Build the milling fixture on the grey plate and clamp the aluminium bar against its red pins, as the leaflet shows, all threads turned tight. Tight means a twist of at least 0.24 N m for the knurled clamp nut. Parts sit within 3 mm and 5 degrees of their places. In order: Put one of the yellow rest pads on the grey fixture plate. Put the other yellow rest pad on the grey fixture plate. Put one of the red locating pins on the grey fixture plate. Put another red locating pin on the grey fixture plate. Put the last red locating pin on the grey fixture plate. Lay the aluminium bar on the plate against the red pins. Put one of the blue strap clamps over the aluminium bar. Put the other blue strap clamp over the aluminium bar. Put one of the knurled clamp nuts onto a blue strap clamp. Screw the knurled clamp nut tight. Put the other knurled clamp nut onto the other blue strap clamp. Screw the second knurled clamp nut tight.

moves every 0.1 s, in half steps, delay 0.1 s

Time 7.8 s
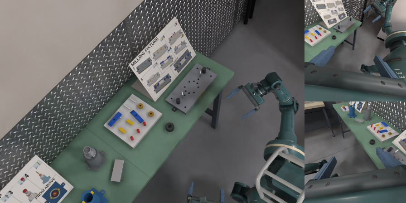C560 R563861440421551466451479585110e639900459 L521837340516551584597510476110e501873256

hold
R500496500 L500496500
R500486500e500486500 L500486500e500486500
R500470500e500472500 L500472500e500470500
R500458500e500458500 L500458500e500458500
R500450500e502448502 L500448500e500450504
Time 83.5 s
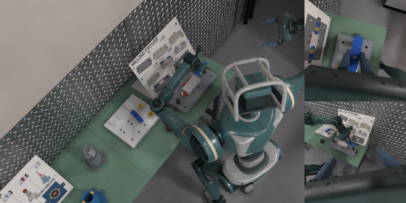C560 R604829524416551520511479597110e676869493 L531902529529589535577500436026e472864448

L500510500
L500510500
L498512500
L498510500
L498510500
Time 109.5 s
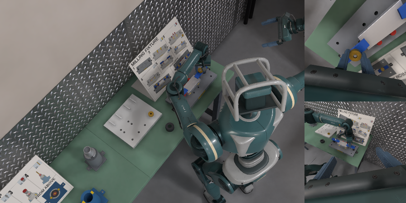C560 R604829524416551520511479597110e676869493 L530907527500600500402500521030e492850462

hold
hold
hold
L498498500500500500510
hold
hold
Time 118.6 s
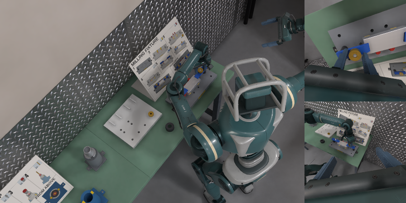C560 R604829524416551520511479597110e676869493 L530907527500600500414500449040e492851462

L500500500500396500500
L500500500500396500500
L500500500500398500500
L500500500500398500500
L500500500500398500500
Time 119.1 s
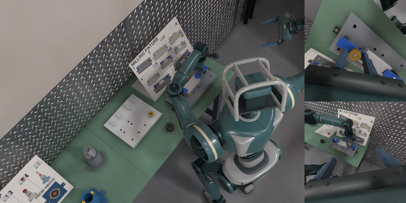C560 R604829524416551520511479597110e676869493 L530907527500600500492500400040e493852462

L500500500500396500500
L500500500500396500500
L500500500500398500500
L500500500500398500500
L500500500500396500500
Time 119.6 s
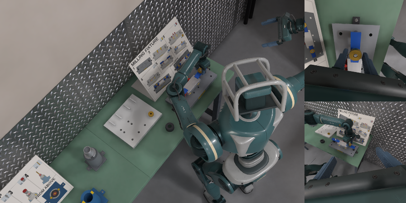C560 R604829524416551520511479597110e676869493 L530907527500600500577500436040e493852462

L500502500500396500500
L500500500500398500500
L500500500500398500500
L500500500500398500500
L500500500500398500500
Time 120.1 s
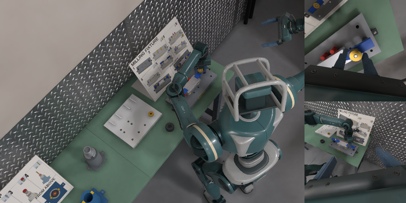C560 R604829524416551520511479597110e676869493 L530908527500600500597500525040e493853462

L500500500500396500500
L500500500500396500500
L500500500498396500500
L500500500498398500500e504510500
L502502500500398500500
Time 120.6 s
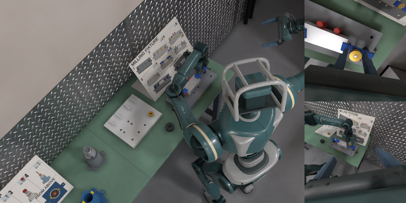C560 R604829524416551520511479597110e676869493 L530907527501600500535500594040e493854462

L500500500500400500500
L500500500500414500500
L500500500500434500500
L500500500500462500500
hold
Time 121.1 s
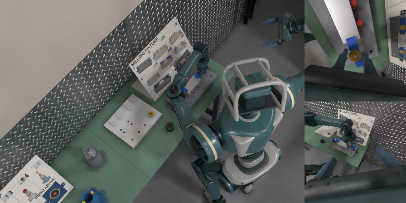C560 R604829524416551520511479597110e676869493 L530908527500600501461500592040e493856461

hold
L500500500500500500480
hold
hold
hold
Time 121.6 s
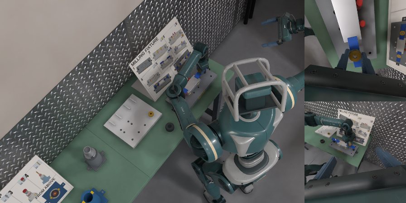C560 R604829524416551520511479597110e676869493 L530908527500600501458500591031e493856461

L500500500500506500500
L500500500500526500500
L500500500500550500500
L500500500500576500500
L500500500500594500500
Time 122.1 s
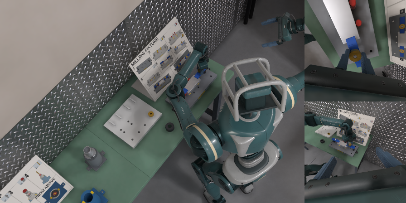C560 R604829524416551520511479597110e676869493 L530908527501600501483500599031e493855461

L500500500500602500500
L500500498500604500500
L500500498500604500500
L500500498500604500500
L500500498500602500500
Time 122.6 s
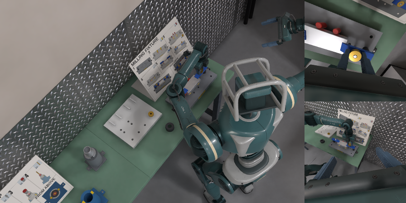C560 R604829524416551520511479597110e676869493 L530908528501600500570500572031e493854462

L500500498500602500500
L500500498500604500500
L498500498500604500500
L498500498500602500500
L498500498500602500500
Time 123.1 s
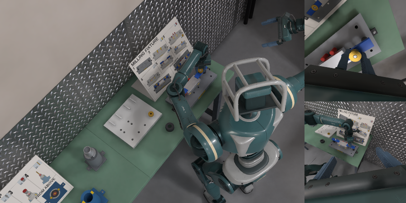C560 R604829524416551520511479597110e676869493 L530908528500600500599500484031e493852462

L498500498500604500500
L498500498500604500500
L496500498500602500500
L496500498500602500500
L496500498500602500500
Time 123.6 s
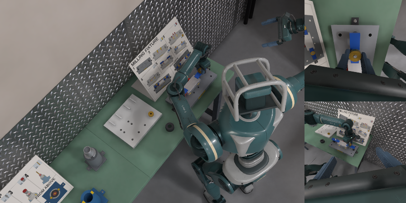C560 R604829524416551520511479597110e676869493 L530908527500600500544500410030e493851462

L496500498500602500500
L496500500500604500500
L496500500500604500500
L496500500500602500500
L496500500500602500500
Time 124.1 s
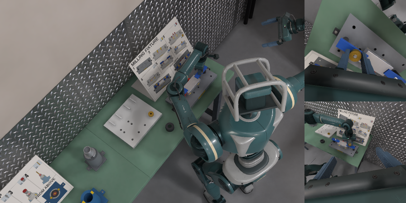C560 R604829523416551520511479597110e676869493 L530908527500600500452500412030e493851462

L496500502500602500500
L496500502500604500500
L496500502502604500500
L498500502502600500500
L498500502500586500500
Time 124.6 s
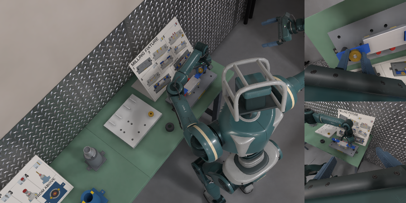C560 R604829523416551520511479597110e676869493 L530908527500600500401500488030e493850462

L498500502500566500500
L498500502502538500500
hold
hold
L498500502500500500510
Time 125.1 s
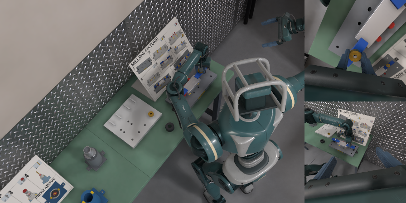C560 R604829523416551520511479597110e676869493 L530908527500600500404500528030e492850462

hold
hold
hold
L502500500500494500500
L502500500500474500500
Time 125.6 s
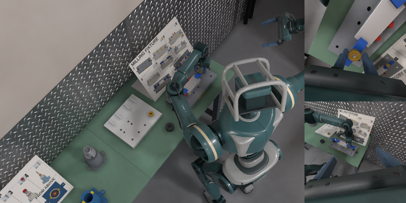C560 R604829524416551520511479597110e676869493 L530908527500600500404500528040e492850462

L500500500500448500500
L500500500500424500500
L500500500500406500500
L500500500500400500500
L500500500500398500500e500512498
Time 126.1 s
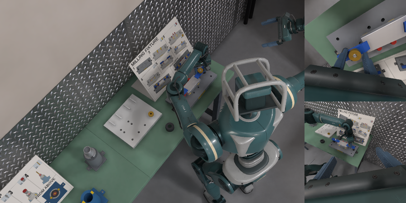C560 R604829524416551520511479597110e676869493 L530908527500600500406500466040e493850462

L500500498500396500500
L500500498500396500500
L500500500500398500500
L500500500500398500500
L500502500500396500500
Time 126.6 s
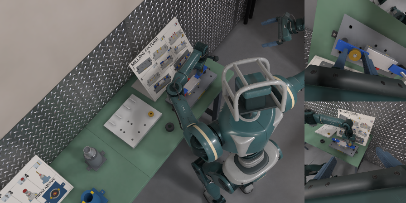C560 R604829524416551520511479597110e676869493 L530908527500600500482500402040e493852462

L500500500500396500500
L500500500500398500500
L500500500500398500500
L500500500500396500500
L500500500500396500500
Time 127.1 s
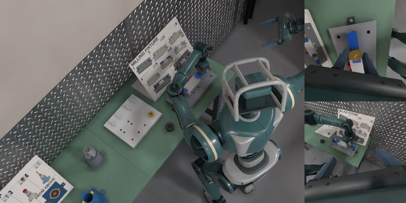C560 R604829524416551520511479597110e676869493 L530908527500600500563500422040e493852462

L500500500500398500500
L500500500500398500500
L500500500500398500500
L500500500500396500500
L500500500500396500500
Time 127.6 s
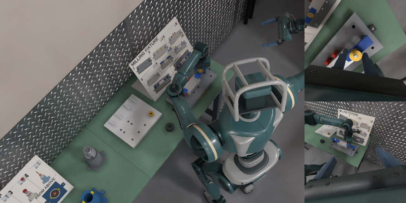C560 R604829524416551520511479597110e676869493 L530908527500600500599500516040e493853462

L500500500500398500500
L500500500500398500500
L500500500500398500500
L500500500498398500500
L500500500498396500500
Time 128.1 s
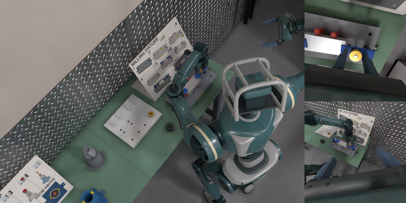C560 R604829524416551520511479597110e676869493 L530908527500600500553499585040e493854462

L500502500500396500500e502512500
L500502500500400500500
L500500500500414500500
L500500500500434502500
L502500500500462500500
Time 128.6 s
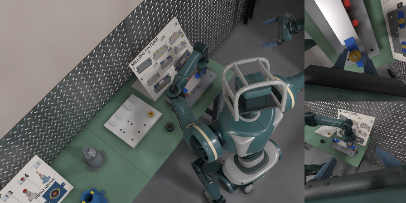C560 R604829524416551520511479597110e676869493 L530908527500600501469500595040e493856461

hold
hold
L500500500500500500479
hold
hold
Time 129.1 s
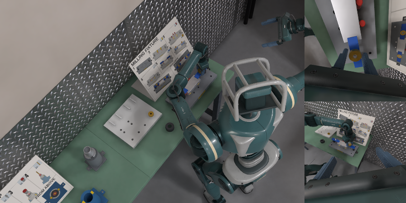C560 R604829524416551520511479597110e676869493 L530908527500600501458500591034e493856461

hold
L500500500500506500500
L500500500500526500500
L500500500500552500500
L500500500500576500500
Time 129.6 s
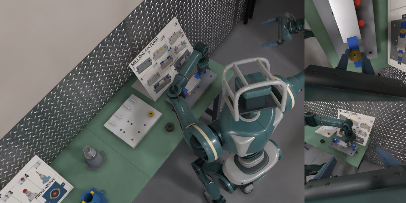C560 R604829524416551520511479597110e676869493 L530908527500600500470500596030e493856461

L500500500500594500500
L500500500500602500500
L500500500500602500500
L500500498500602500500
L500500498500604500500
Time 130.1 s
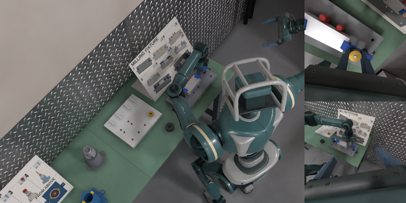C560 R604829524416551520511479597110e676869493 L530908527500600500555500584030e493854462

L500500498500604500500
L500500498500602500500
L498500498500604500500
L498500498500604500500
L498500498500602500500
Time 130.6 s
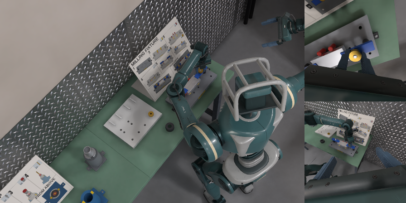C560 R604829524416551520511479597110e676869493 L530908527500600500600500503030e493853462

L498500498500602500500
L498500498500604500500
L498500498500604500500
L498500498500602500500
L498500498500602500500
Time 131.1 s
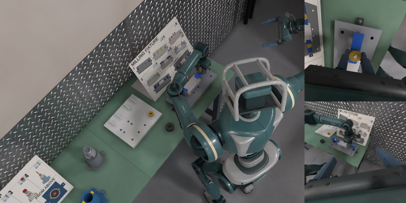C560 R604829524416551520511479597110e676869493 L530908527500600500560500420030e493852462

L496500498500604500500
L496500500500604500500
L496500500500602500500
L496500500500602502500
L496498500500602502500
